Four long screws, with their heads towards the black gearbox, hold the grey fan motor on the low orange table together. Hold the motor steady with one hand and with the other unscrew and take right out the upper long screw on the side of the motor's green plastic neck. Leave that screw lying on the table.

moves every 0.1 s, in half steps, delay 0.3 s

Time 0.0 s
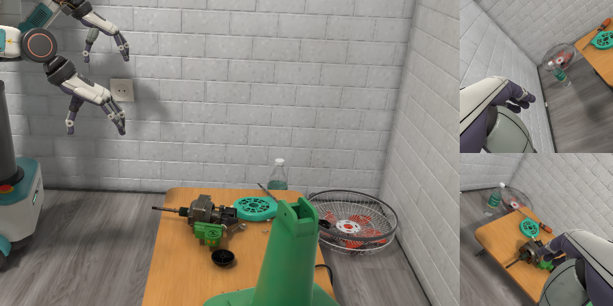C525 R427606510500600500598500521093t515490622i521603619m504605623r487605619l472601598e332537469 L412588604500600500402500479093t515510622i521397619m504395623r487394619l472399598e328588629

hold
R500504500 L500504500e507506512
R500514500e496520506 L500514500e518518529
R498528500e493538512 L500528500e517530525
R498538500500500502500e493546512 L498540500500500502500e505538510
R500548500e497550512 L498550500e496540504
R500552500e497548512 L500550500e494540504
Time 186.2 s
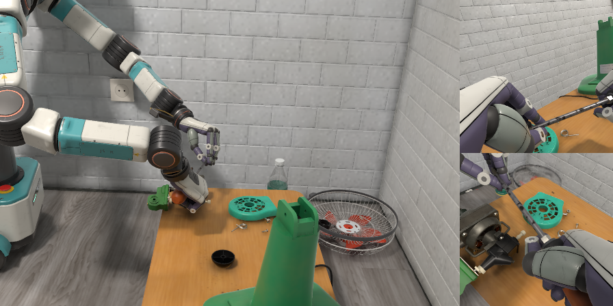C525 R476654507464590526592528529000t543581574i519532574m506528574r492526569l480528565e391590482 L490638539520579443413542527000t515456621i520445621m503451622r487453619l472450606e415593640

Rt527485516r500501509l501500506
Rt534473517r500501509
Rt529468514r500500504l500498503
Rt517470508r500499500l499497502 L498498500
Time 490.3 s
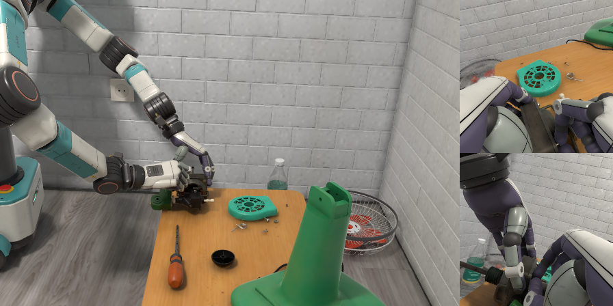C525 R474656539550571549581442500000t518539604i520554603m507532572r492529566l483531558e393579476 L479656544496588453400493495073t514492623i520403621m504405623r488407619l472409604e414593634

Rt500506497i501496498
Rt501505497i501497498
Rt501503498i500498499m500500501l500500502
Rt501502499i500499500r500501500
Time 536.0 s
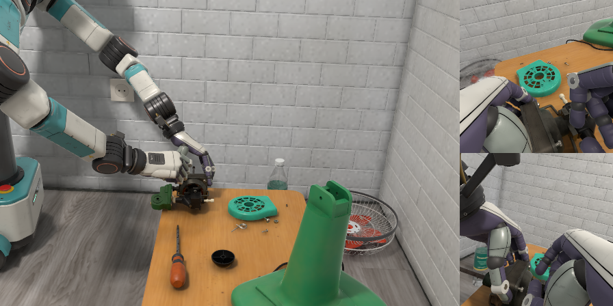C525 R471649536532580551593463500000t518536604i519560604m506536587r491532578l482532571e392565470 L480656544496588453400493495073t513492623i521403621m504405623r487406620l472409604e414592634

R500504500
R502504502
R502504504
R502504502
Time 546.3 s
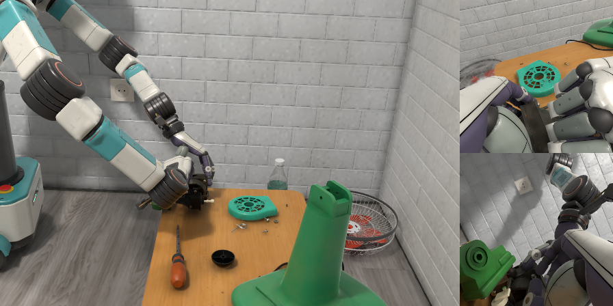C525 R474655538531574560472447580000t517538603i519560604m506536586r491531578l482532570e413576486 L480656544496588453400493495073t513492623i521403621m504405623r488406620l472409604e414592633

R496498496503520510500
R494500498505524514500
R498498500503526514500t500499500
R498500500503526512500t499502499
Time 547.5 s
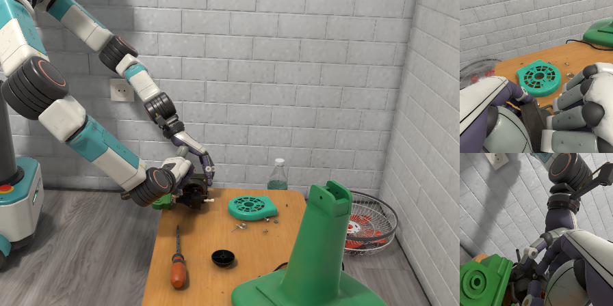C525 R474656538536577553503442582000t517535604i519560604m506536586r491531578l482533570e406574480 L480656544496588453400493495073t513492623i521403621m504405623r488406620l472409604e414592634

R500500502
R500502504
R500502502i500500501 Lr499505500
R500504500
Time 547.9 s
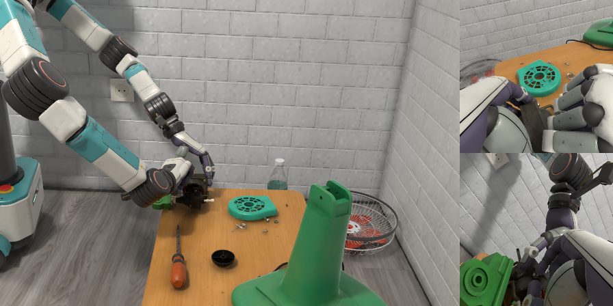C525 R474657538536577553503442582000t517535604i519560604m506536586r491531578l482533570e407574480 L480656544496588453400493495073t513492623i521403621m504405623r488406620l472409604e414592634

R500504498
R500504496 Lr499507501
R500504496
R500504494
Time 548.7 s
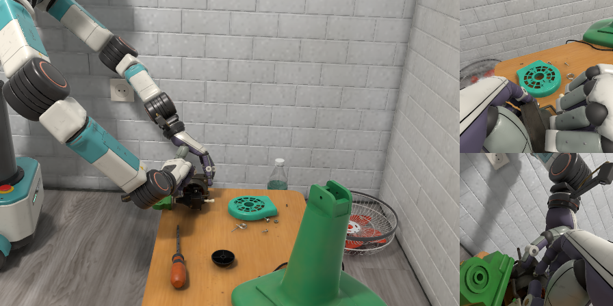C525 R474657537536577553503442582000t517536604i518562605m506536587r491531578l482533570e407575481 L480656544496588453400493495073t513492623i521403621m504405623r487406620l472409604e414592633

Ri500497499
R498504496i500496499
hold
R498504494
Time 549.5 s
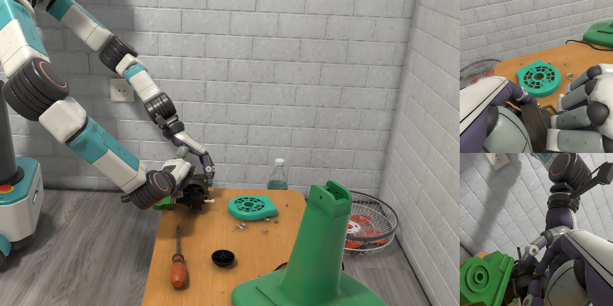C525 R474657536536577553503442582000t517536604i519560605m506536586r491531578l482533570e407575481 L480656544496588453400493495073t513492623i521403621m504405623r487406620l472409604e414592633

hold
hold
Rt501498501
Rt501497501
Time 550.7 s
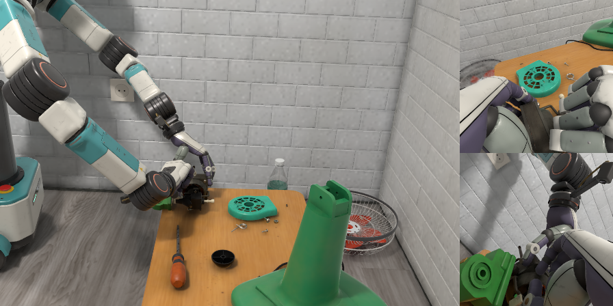C525 R474657536536577553503443582000t518537604i519560604m506536587r491531578l482533570e407575481 L480656544496588453400493495073t513492623i521403621m504405623r487406620l472409604e414592633

hold
hold
Rt500496501
hold
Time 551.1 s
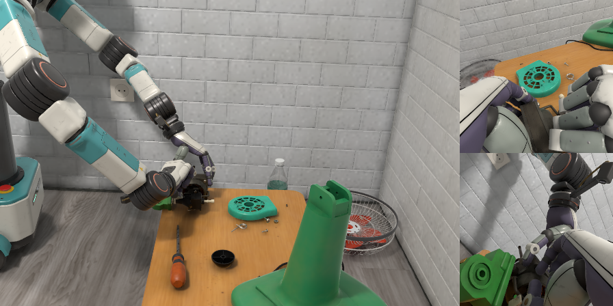C525 R474657536536577553503443582000t518536604i519560604m506536587r491531578l482533570e407575481 L480656544496588453400493495073t513492623i521403621m504405623r487406620l472409604e414592633

hold
hold
hold
hold
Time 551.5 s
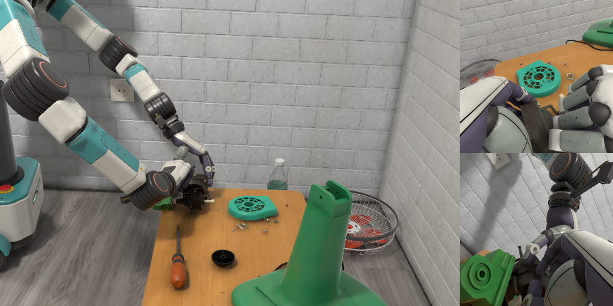C525 R474657536536577553503443582000t518536603i519560604m506536587r491531578l482533570e407575480 L480656544496588453400493495073t513492623i521403621m504405623r487406620l472409604e414592633

hold
hold
hold
Rt500497501
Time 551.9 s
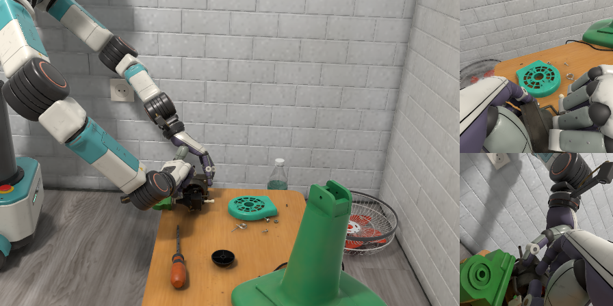C525 R474657536536577553503443582000t518536603i519560604m506536587r491531578l482533570e407575480 L480656544496588453400493495073t513492623i521403621m504405623r487406620l472409604e414592633

Rt500497500
hold
Rt500497500
hold
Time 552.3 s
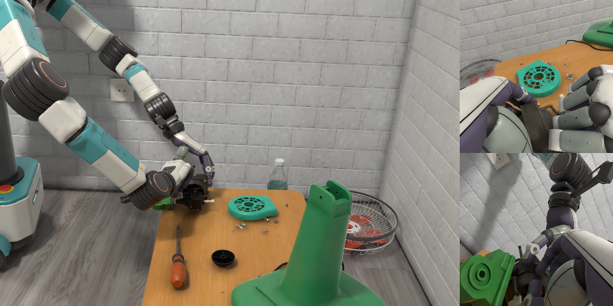C525 R474657536536577553503443582000t517536603i519560604m506536587r491531578l482533570e407575480 L480656544496588453400493495073t513492623i521403621m504405623r487406620l472409604e414592633

Rt500496501
hold
Rt500495501
hold
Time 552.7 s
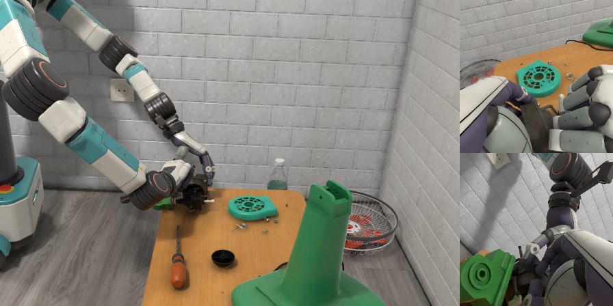C525 R474657536536577553503443582000t517536602i519560604m506536587r491531578l482533570e407575480 L480656544496588453400493495073t513492623i521403621m504405623r487406620l472409604e414592633

Rt500495502
Rt501494502
hold
Rt500494502
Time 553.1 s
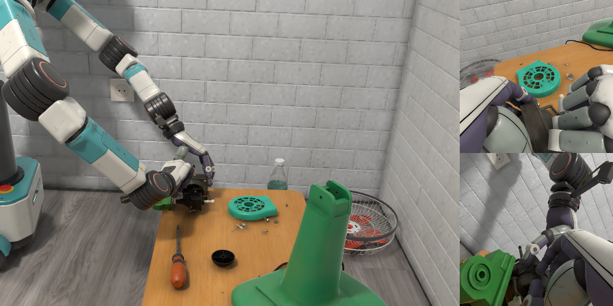C525 R474657536536577553503443582000t517535601i519560604m506536587r491531578l482533570e407575480 L480656544496588453400493495073t513492623i521403621m504405623r487406620l472409604e414592633

Rt500494502
Rt500493502
hold
Rt500493502
Rt501493502
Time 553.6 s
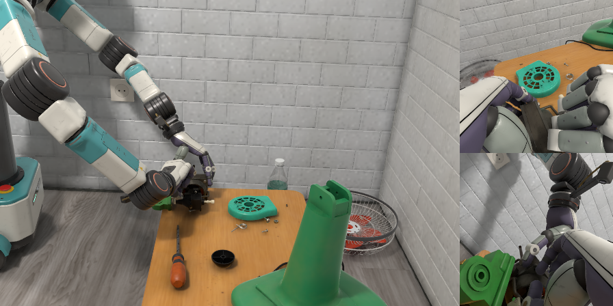C525 R474657536536577553503443582000t517534601i519560604m506536587r491531578l482533570e407575480 L480656544496588453400493495073t513492623i521403621m504405623r487406620l472409604e414592633

hold
hold
hold
hold
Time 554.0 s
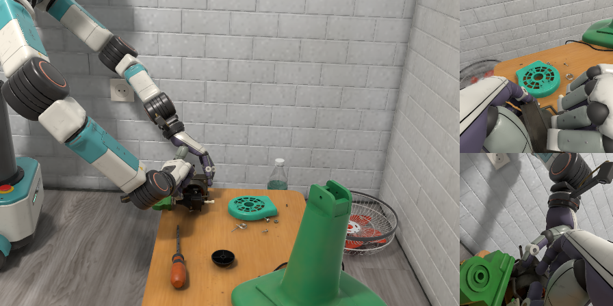C525 R474657536536577553503443582001t517532601i519560604m506536587r491531578l482533570e407575480 L480656544496588453400493495073t514492623i521403621m504405623r487406620l472409604e414592633

hold
hold
hold
hold
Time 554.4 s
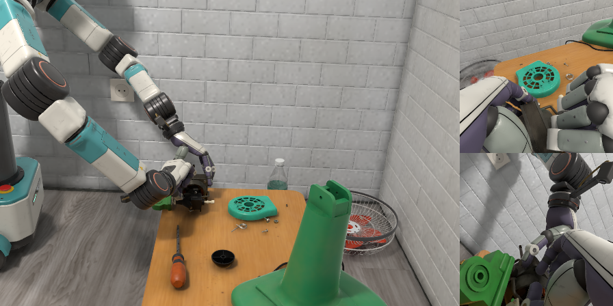C525 R474657536536577552503443582001t517532601i519560604m506536587r491531578l482533570e407575480 L480656544496588453400493496073t514492623i521403621m504405623r487406620l472409604e414592633

Rt502494503
hold
hold
Lm502519499r500506501
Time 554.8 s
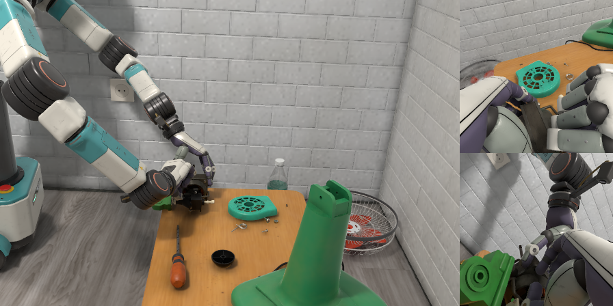C525 R474657536536577552503443582001t517532601i519560604m506536587r491531578l482533570e407575480 L480656544496588453400493496073t514492623i521403621m504405623r487406620l472409604e414592633

hold
hold
hold
hold
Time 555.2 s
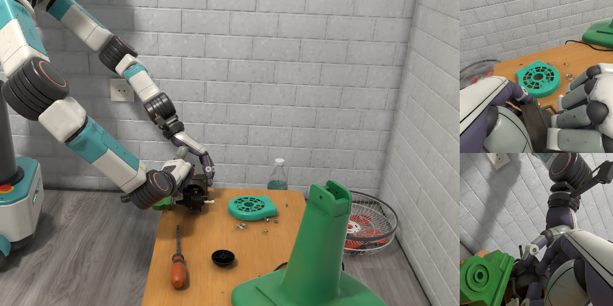C525 R474657536536577552503443582002t518532602i519560604m506536587r491531578l482533570e407575480 L480656544496588453400493495073t514492623i522403621m504405623r488406620l472409604e414592633

hold
hold
hold
hold
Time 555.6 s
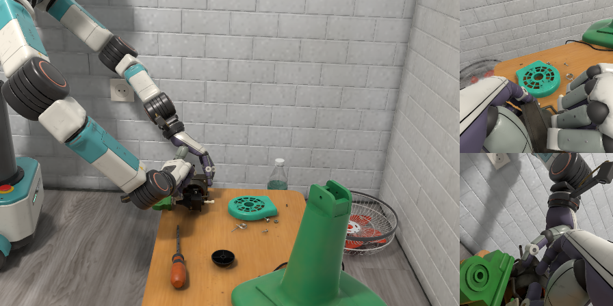C525 R474657536536577552503443582002t518532602i519560604m506536587r491531578l482533570e407575480 L480656544496588453400493495073t514492623i522403621m505405623r488406620l472409604e414592633

hold
hold
hold
hold
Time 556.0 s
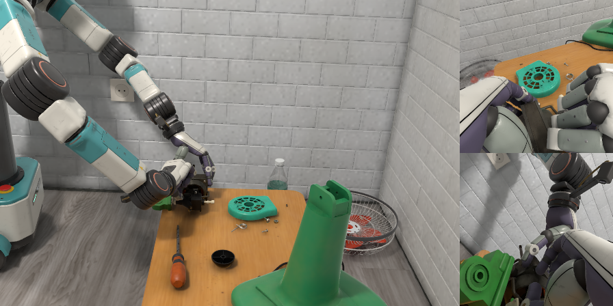C525 R474657536536577552503443582002t518532602i519560604m506536587r491531578l482533570e407575480 L480656544496588453400493495073t514492623i522403621m505405623r488406620l472409604e414592633

hold
Rt502494502
hold
hold
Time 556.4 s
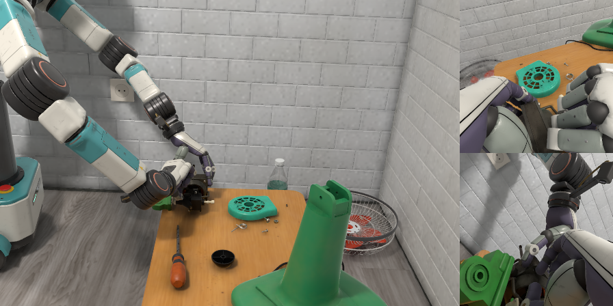C525 R474657536536577552503443582002t518532602i519560604m506536587r491531578l482533570e407575480 L480656544496588453400493495073t514492623i522403621m505405623r488406620l472409604e414592633

hold
Rt503494502
hold
hold
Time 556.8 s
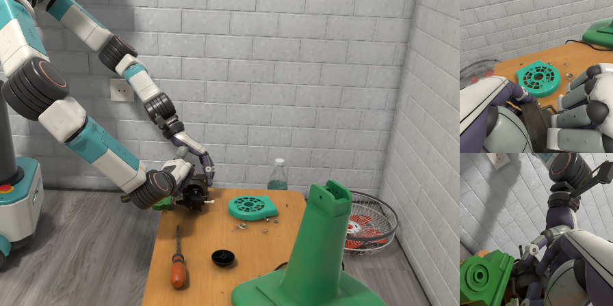C525 R474657536536577552503443582002t518532602i519560604m506536587r491531578l482533570e407575480 L480656544496588453400493495073t514492623i522403621m505405623r488406620l472409604e414592633

hold
hold
hold
hold
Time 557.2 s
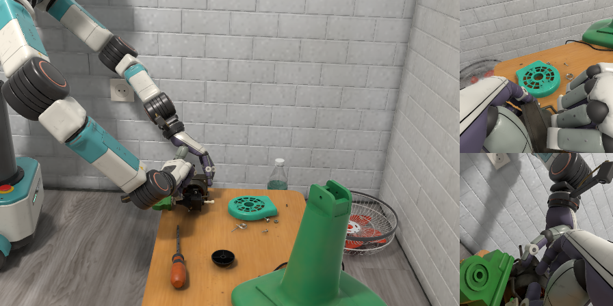C525 R474657536536577552503443582002t518531602i519560604m506536587r491531578l482533570e407574480 L480656544496588453400493495073t514492623i522403621m505405623r488406620l472409604e414592633

hold
hold
hold
hold
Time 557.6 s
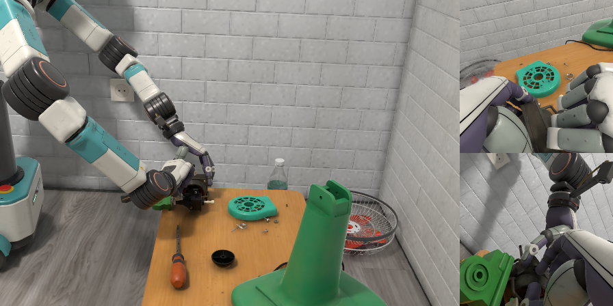C525 R474657536536577552503443582002t518531602i519560604m506536587r491531578l482533570e407574480 L480656544496588453400493495073t514492623i522403621m505405623r488406620l472409604e414592633

Lt501455485i497525502
hold
hold
hold
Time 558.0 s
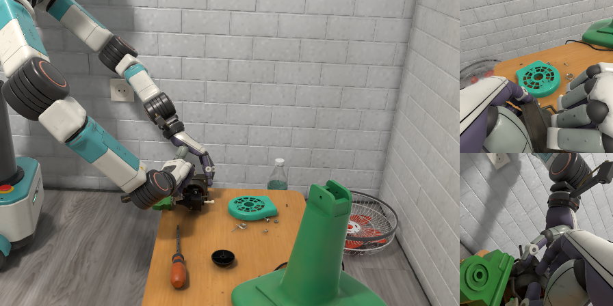C525 R474657536536577552503443582002t518531602i519560604m506536587r491531578l482533570e407574480 L480656544496588453400493495073t514492623i522403621m505405623r488406620l472409604e414592633

R494498498
R488490495
R482480491500498500500t502495501
R479472489498494498500t500501500
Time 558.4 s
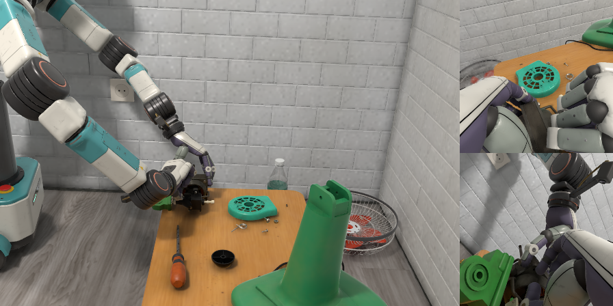C525 R474657536536577552503443582002t518531602i519560604m506536587r491531578l482533570e407574480 L480656544496588453400493496073t514492623i521403621m505405623r488406620l472409604e414592633

R471480484494486498500t497508500
R465494482492478498500t497509500
R461504482488472497500t498507500
R459512482486470495500
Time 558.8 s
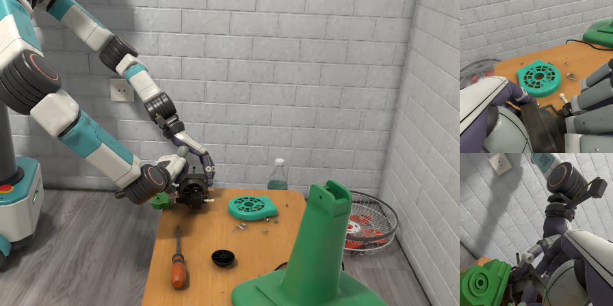C525 R470653534535578552500444583006t520527604i519560604m506536587r491531578l482533570e404570477 L480656544496588453400493495073t513492623i520403621m505404623r488406620l472409604e414592633

R461512482488472495500t500502500
R465512482488474497500
R475510489490480497500
R484504493496488500500
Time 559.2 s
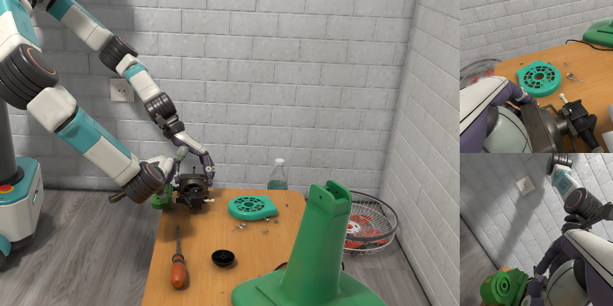C525 R460654529526582551478453586000t518535604i519560604m506536587r491531578l482533570e404567475 L480656544496588453400493495073t513492623i520403621m505404623r488406620l472409604e414592633

R492500498498494500500
hold
hold
Ri500500501
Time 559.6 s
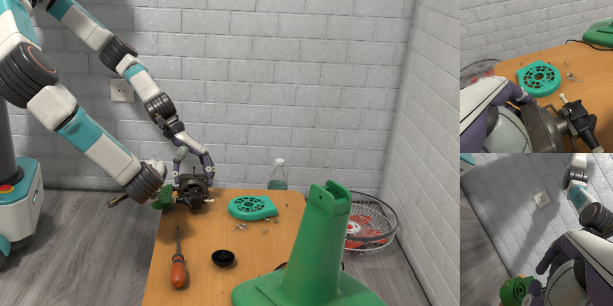C525 R455656527521584550469457585000t518536604i519560604m506536587r491531578l482533570e404566475 L480656544496588453400493495073t513492623i520403621m505404623r488406620l472409604e414592633

Rt500496504i499505506
Rt500486512i497518515 Li500526503
Rt500469517i496534515
Rt498461513i498534508
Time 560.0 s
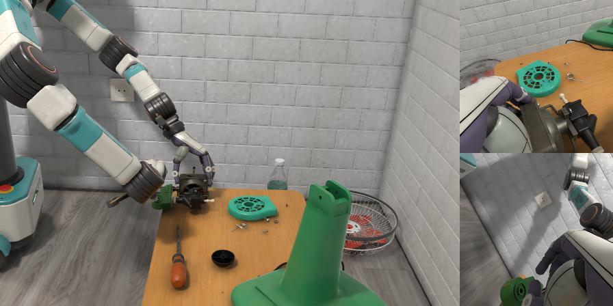C525 R455656527521584550469458585000t518536604i519561604m506536587r491531578l482533570e404566475 L480656544496588453400493496073t513492623i520403621m505404623r488406620l472409604e414592633

Rt500471506i500525500
Rt500482501
hold
Rt498496500
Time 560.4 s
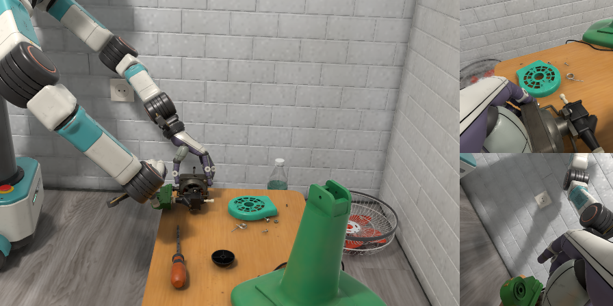C525 R455656527521584550469458585049t517502622i515596620m506536587r491531578l482533570e404566475 L480656544496588453400493495073t512492623i521402621m505405623r488406620l472409604e414592633

R500500500t498501499i500499500
R500502500t498505500i500495502
R500504502t499508499i500493502
R502506504t500510500i500491503 Lt504455485r499505501
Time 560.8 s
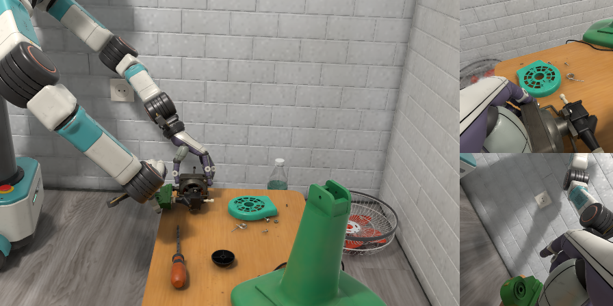C525 R455656527521584550469458585065t516490622i516603618m506536587r491531578l482533570e404566475 L480656544496588453400493495073t512492623i521402621m505405623r488406620l472409604e414592634

R502508504t500511500i500492502
R502512504t500511500i500492502
R502514506t499511500i499491501
R504516506t499509500i499490501
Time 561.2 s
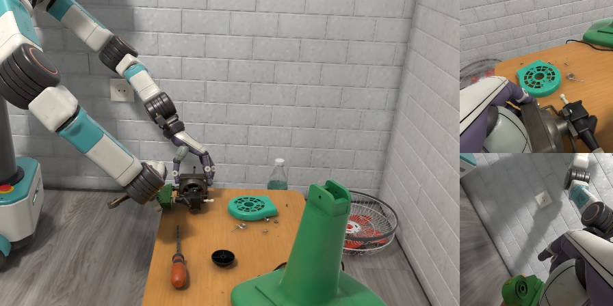C525 R456658528521584550469458585049t515501622i516594621m506536587r491531578l482533570e405567476 L480656544496588453400493495073t512492623i521402621m505405623r488405620l472409604e414592634

R504516506t500501500i500496500r500500499
R502516506t501509499i501488501m501499497r500499497l501499498
R502516506t500495500i500498500m500500501r500500499l501500500 Lt505455485m500519499
R504514506t500498500m500500501
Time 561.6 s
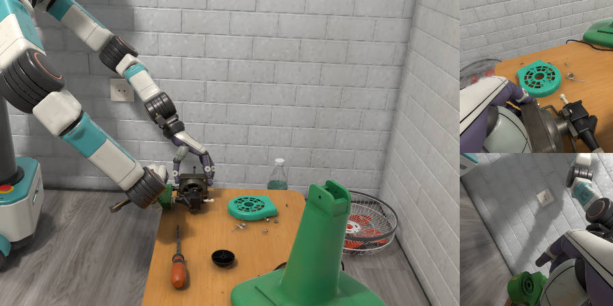C525 R456661529521584550469458585033t515512622i515584623m506536586r491531578l482533570e406570478 L480656544496588453400493495073t512492623i521402621m505405623r488405620l472409604e414592634

R504514506t500499500
R502512504t500507499i500495500m500500499r500500499
R502508504t500501500i500503500m500501500r500500501l500500501
R502506504t500501500i500503500r500500501
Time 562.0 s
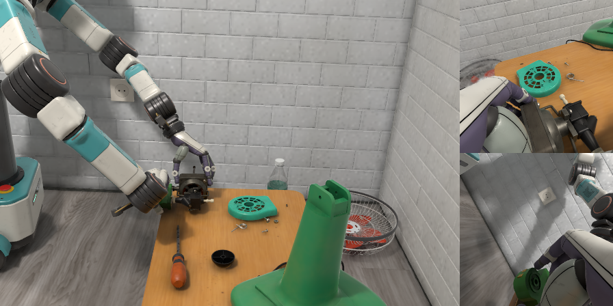C525 R457664531521584550469457585033t515511622i515581623m506536587r491531578l482532570e407573480 L480656544496588453400493495073t512492623i521402621m504405623r488406620l472409604e414592634

R500506502t500509499i500494500m500499499r500499498l501500499
Rt501517497i501482499m500498496r500499496l502499496
Rt502520496i502478498
Rt501513497i501485498m500498496r500499496l502499496 Lt505455485r499504500
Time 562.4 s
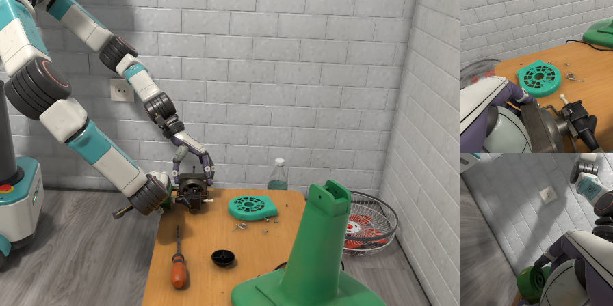C525 R457666531521584550469458585026t515518621i515581623m506536586r491531578l482532570e408575481 L480656544496588453400493495073t513492623i521402621m504405623r488406620l472409604e414592634

Rt499492502i499506500m500501503r500501502l500501502
Rt499488501i499511499m500501503l500500502
Rt499487501i499512500
Rt499488501i500506500m500501502l500501502 Lr499505500
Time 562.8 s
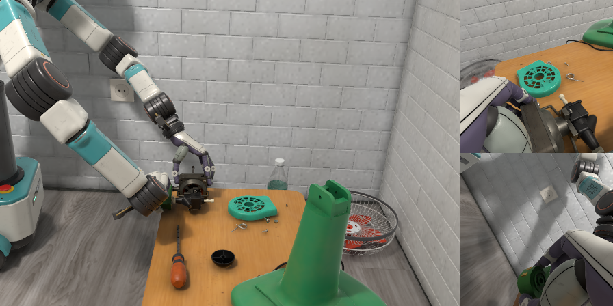C525 R457667531521584550469458585015t516523621i515572623m506534582r491530575l483531566e408575481 L480656544496588453400493495073t514492623i521402621m504405623r488406620l472409604e414593634

Rt499493501i500496500l499501503
Rt500498500i501494500
Rt500499500i500496500 Lr499506501
Rt500499500i500495500
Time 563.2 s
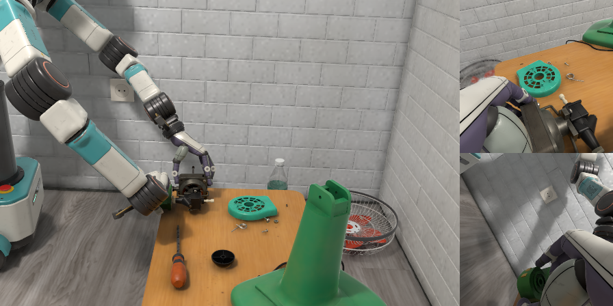C525 R457666532521584550469458585026t515518622i515583623m506536586r491532578l482532569e408575481 L480656544496588453400493495073t514492623i521403621m504405624r487406619l472409604e414593634

Rt500499501i500494500
Rt500500501
Rt500501501i500495500
Rt500503500i500501500
